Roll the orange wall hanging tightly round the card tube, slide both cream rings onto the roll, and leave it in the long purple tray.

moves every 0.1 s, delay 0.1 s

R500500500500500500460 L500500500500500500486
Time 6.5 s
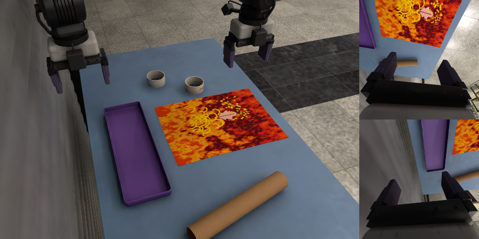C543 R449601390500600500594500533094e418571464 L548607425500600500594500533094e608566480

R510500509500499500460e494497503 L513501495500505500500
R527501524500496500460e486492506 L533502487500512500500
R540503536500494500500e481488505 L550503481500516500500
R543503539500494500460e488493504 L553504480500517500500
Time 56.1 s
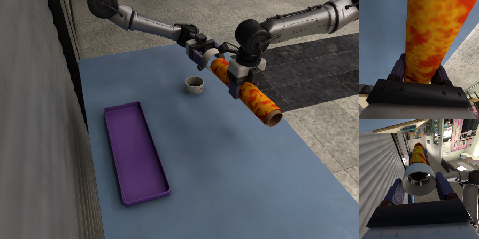C543 R533635471544500410590500544071e438602511 L551639431500600500590500544054e627578457

R509500481
R511500478
R513500475
R514500472
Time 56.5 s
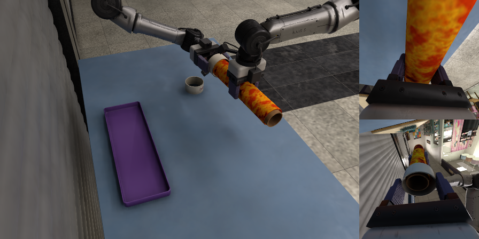C543 R537636463544500410590500544071e441602508 L551639431500600500590500544054e627578457

R513501473
R511502476
R507502486
hold
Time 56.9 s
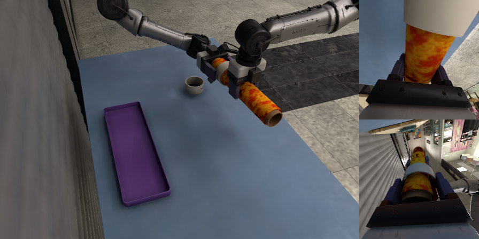C543 R542636452544500410590500544071e448601503 L551639431500600500590500544054e627578457

R500500500
hold
R500500500500500500518
hold
hold
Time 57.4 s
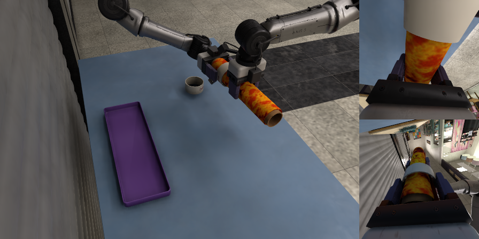C543 R542636452544500410590500544071e449601503 L551639431500600500590500544054e628578457

R500500500
hold
hold
R500500500500500500504
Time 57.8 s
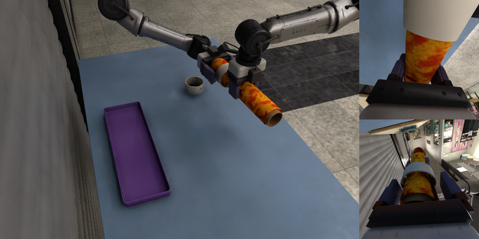C543 R542636452544500410590500544089e448601503 L551639431500600500590500544054e628578457

R493499514e491500503
R483499534e479502513
R477500545502500501500e472504520
R478501543504500502500e473503522
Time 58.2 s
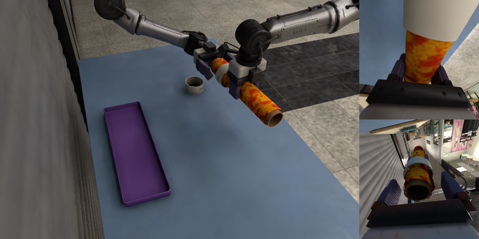C543 R536636463544502410590500544093e442601507 L551639431500600500590500544054e628578457

R483502531508500504500e477501517
R487505520513500507500e481498511
R490507513516500508500e485497506
R491507512517500508500e487496503
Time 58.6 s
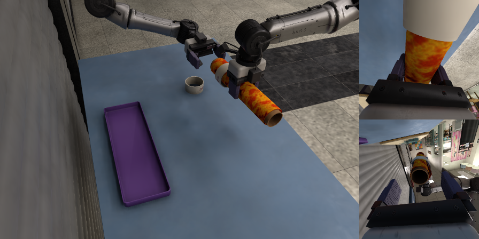C543 R531637473543517412590500544093e435602512 L551639431500600500590500544054e628578457

R491507512517500508500 L500500500500508500500
R490507512517500509500 L500500500500520500500
R490508511518500509500 L500500499500534500500
R491508510518500508500 L500499499500545500500e501487486
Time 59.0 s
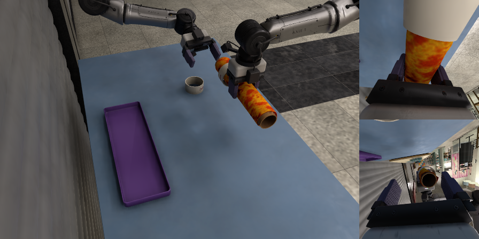C543 R526640478540544419590500544093e430600513 L551639431500600500596500526054e628577456

R492509509517500508500 L500499500500552500500
R493510508517500509500e499495489 L500499500500556500500
R493511507518500509500e501495486 L500500500500557500500
R494511505518500509500 L500500499500557500500
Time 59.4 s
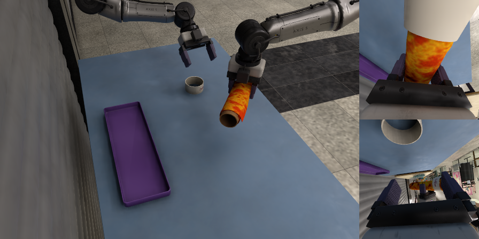C543 R523644482533567433590500544093e428598511 L551639431500600500588500453054e628572451

R494513503517500509500 L500499500500557500500
R495514503517500509500 L500499500500558500500
R496515502518500508500 L501499500500558500500
R496514501518500508500e508495484 L501500500500558500500
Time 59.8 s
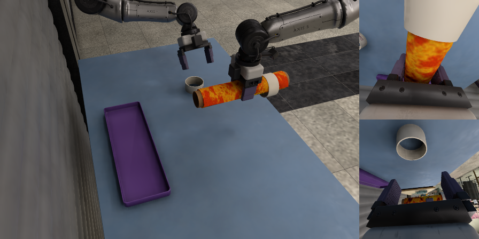C543 R521651484522587455590500544093e430596505 L551639431500600500514500401054e627566445

R496514501518500509500 L500500500500557500500
R495514502518500509500 L500500500500557500500e497488488
R496514502517500509500 L500499500500553500500
R496514502517500509500 L500499500500548500500
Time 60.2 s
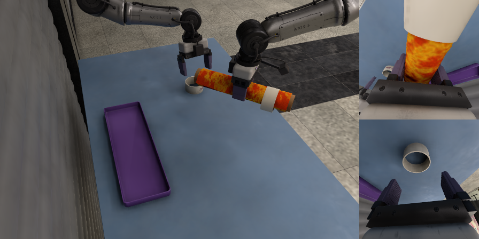C543 R519657484510597479590500544093e434595499 L551639431500600500439500421054e626562440

R497517502517500508500 L500500500500539500500
R497520502515500507500 L500500500500529500500
R498516502510500505500 L500499500500517500500
hold
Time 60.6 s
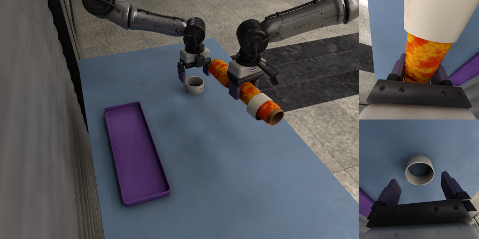C543 R518663485501600498590500544093e439595497 L551639431500600500412500453054e626560439

R500501501
L499500499500500500500
hold
L500500500
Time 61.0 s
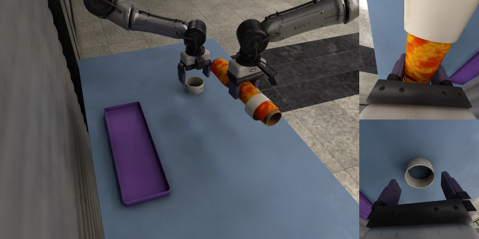C543 R518664485500600500590500544093e440596497 L551639431500600500410500456054e626560438

hold
R500501500501500500497
R500505500
R500512500500500500500
R500515500500500500497e504501501
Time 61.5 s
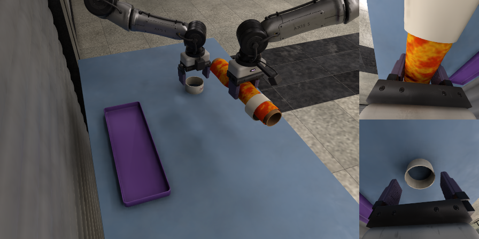C543 R518666485500600500590500544090e441596498 L551639431500600500410500455054e626560438

R500514500
R499509499499500500497
hold
hold
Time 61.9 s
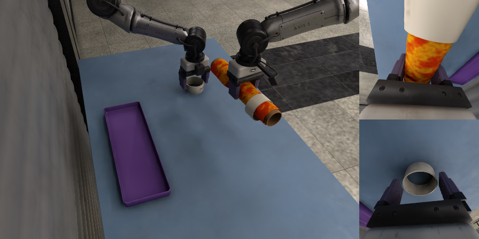C543 R518671485500600500590500544084e442596498 L551639431500600500410500455054e626560438

R500500500500500500497
R500500499500500500497
R500500500500500500497
hold
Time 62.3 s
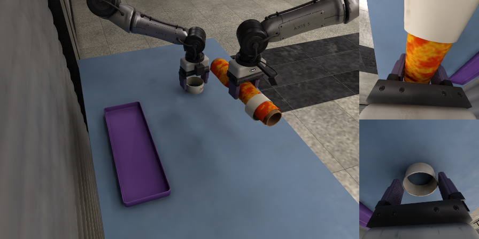C543 R517671485500600500590500544078e442597498 L551639431500600500410500455054e626560438

R500500500500500500497
hold
R500500500500500500497
hold
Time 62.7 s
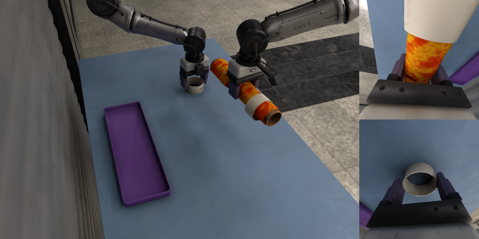C543 R517671485500600500590500544072e442597498 L551639431500600500410500455054e626560438

R500500500500500500497
hold
R500500500500500500497
hold
R500499500500500500497
R501487499495500498497
R502471498488500494497
R503466498484500492497
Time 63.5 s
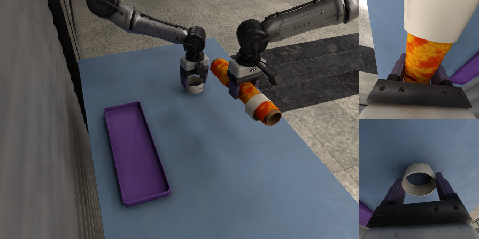C543 R518669485501600497590500544070e441596498 L551639431500600500410500455054e626560438

R504472498483500491497
R505477498482500491497e486499507
R505479499482500491497e487500508
R504478499482500491497e489501509
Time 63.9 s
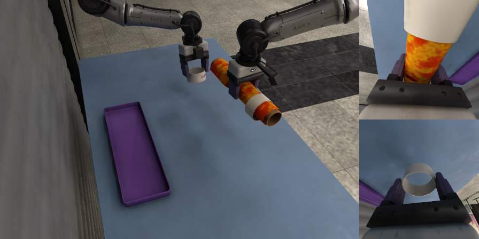C543 R519657484513596474590500544070e433595501 L551639431500600500410500455054e626560438

R504478499482500491497
R504478499482500491497
R504478499482500491497
R505478499482500491497
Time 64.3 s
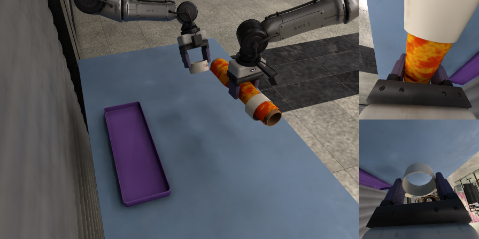C543 R521646484526581448590500544070e428597507 L551639431500600500410500455054e626560438

R504479498482500492497e495502510
R505481498483500491497e496502508
R505482497483500491497e497503509
R505484497482500491497e499504510
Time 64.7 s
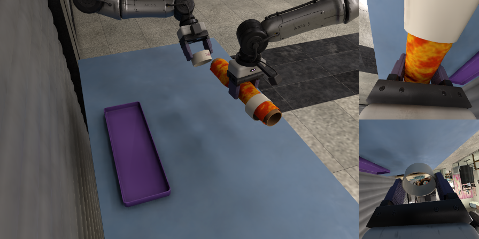C543 R523638483534564431590500544070e426597510 L551639431500600500410500455054e626560438

R505485496482500491497e500503508
R506487494482500491497e502503507
R506488493482500491497e504503505
R507489493482500491497e506504503
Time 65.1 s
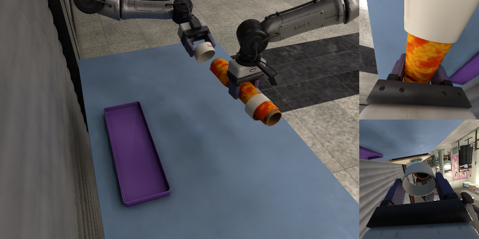C543 R525632481541540418590500544070e426599513 L551639431500600500410500455054e626560438

R506490493482500491497e507504502
R506490494482500492497e508504500
R506491494483500492497e510503498
R504493496488500494497
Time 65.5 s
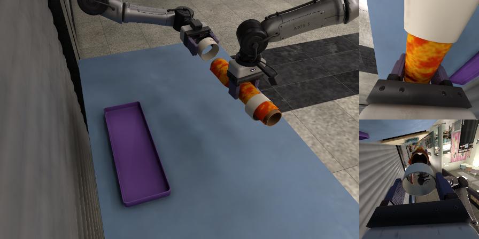C543 R528627478544509411590500544070e430600514 L551639431500600500410500455054e626560438

R502497498494500497497
R500500500499500499497
R500500500500500500497
R500500500500500500497
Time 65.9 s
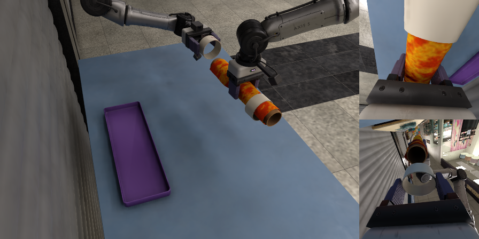C543 R529626478544500410590500544070e431601513 L551639431500600500410500455054e626560438

R498505497500495500497
R497511495500487500497
R495515492500482500500
R495515492500481500500
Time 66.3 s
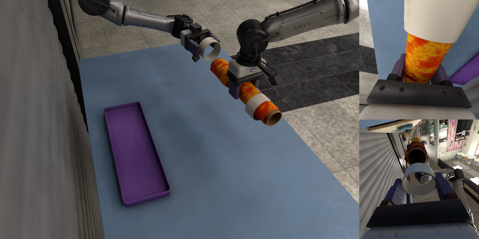C543 R528629476554500416584500554070e427597509 L551639431500600500410500455054e626560438

R496515493500482500497
R496515493499483500497e491487485
R498511492500488500497e495492491
R502505490500494501497e500496493
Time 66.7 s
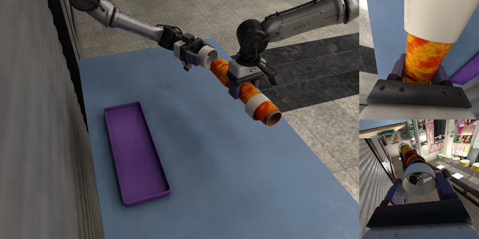C543 R526634474572499430570500572070e423592503 L551639431500600500410500455054e626560438

R506500488
R507499487500500500500
R506500489
R506500490
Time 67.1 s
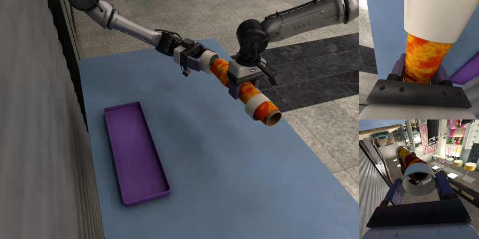C543 R528636469575499434566500575070e424591500 L551639431500600500410500455054e626560438

R506500493500502500500
R507500497500504500500
R508500499500509500500
R508500498500514500500
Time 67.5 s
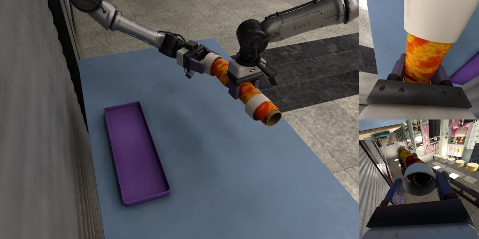C543 R530636466574499432568500574070e427592500 L551639431500600500410500455054e626560438

R507500497500516500500
R506500497500517500500
R505500497500517500500e521515516
R506500497500517500500
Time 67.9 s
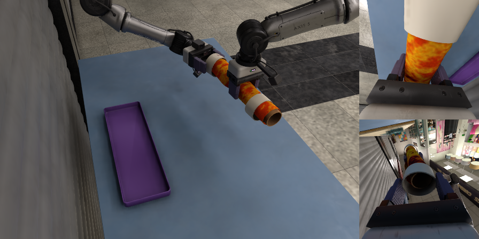C543 R533636465558499418582500558070e434599507 L551639431500600500410500455054e626560438

R509500489500512500500
R514500478500506500500
R515500471
R514501473
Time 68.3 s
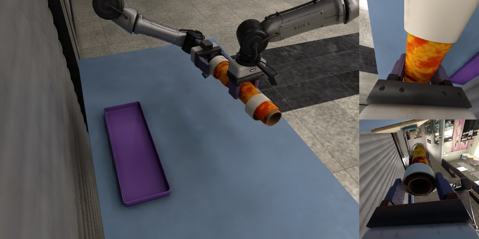C543 R538636458542499409591500542070e445603509 L551639431500600500410500455054e626560438

R509502483501500500500
R504501493501500500497
R500501499500500500497
R500500500500500500497
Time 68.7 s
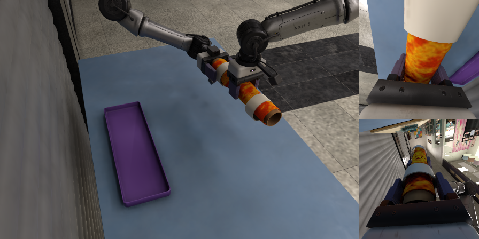C543 R541636452542500409591500542070e448603507 L551639431500600500410500455054e626560438

R500500500500500500497
R500499500500500500497
R500500500500500500497
R500500500500500500497
R500500500500500500497
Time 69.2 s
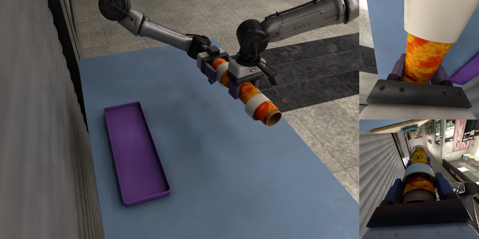C543 R541636452542500409591500542070e448603507 L551639431500600500410500455054e626560438

R500500500500500500497
R500500500500500500518
hold
hold
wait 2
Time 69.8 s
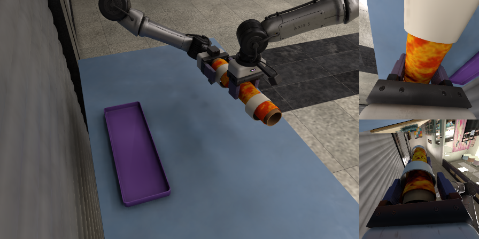C543 R541636452542499409591500542084e448603507 L551639431500600500410500455054e626560438

hold
R497500505500500500504e497499499
R490500521e487500507
R483499535
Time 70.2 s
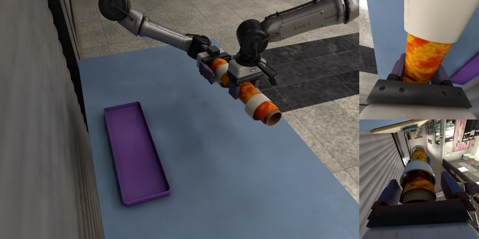C543 R541636454542499409591500542092e446603507 L551639431500600500410500455054e626560438

R480497542
R480494542 L493501499500501500500
R481491540 L474504491500502501500
R481488539e477499519 L453508486499502502500
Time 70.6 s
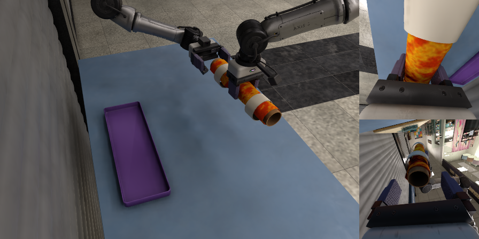C543 R533634471542500409591500542092e436604517 L550640430500600500410500456054e622562437

R481484539e477497517 L444509484499502503500
R483485533 L444509484499503503500
R491491520 L445509484499503503500
L445510484498503503500
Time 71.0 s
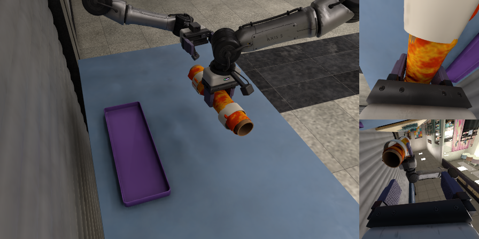C543 R526629485542500409591500542092e429603523 L530643425497600499409497459054e607568432

L445510483498503503500
L445509483499503503500
L445509484499502503500
L446509484498502503500
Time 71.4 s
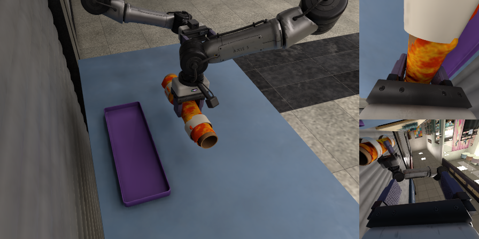C543 R525628486542500409591500542092e428603524 L507648418493600498407493463054e586574429

L448511485498502503500
L451512486499502502500
L455513487499502502500
L458514487499502502500
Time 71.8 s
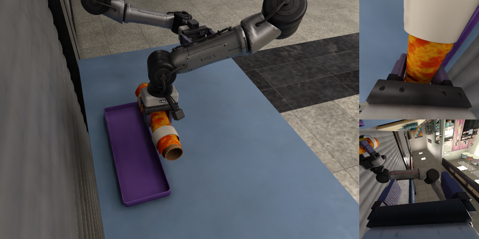C543 R525628486542499409591500542092e428603524 L485652412489599497407489466054e564577430

L460515487
L466514489499501501500
L480508494
hold
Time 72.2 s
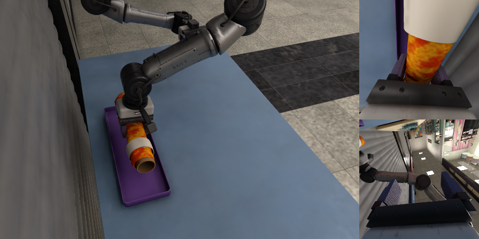C543 R525628486542499409591500542092e428603524 L467659407487599497406487468054e540577438

hold
hold
hold
hold
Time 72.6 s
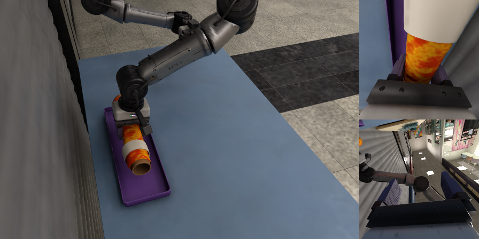C543 R525628486542499409591500542092e428603524 L467659406487599496406487468054e540577437

hold
hold
hold
L499511500
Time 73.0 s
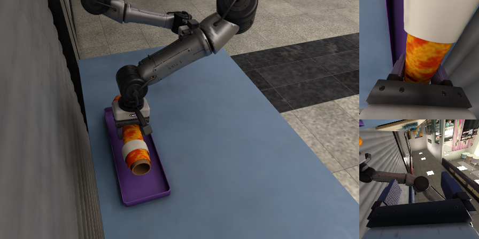C543 R525628486542499409591500542092e428603524 L467659406487599496406487468054e540577437

L499522500
L499525501
L499520501
L500516499
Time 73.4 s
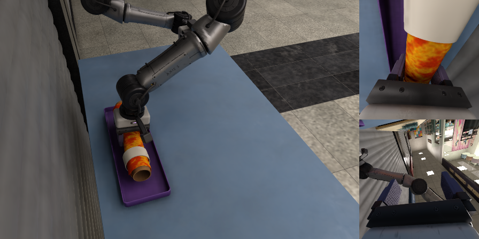C543 R525628486542499409591500542092e428603524 L467668407487599497406487468054e532579444

L500512499
L500507500
hold
hold
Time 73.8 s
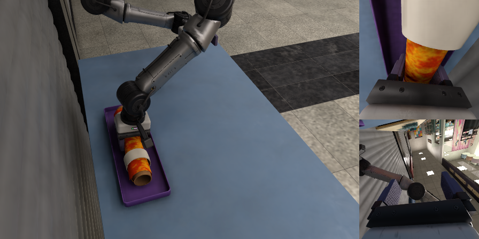C543 R525628486542499409591500542092e428603524 L467672406487599497406487468054e527579448

hold
hold
L500500500500500500516
hold
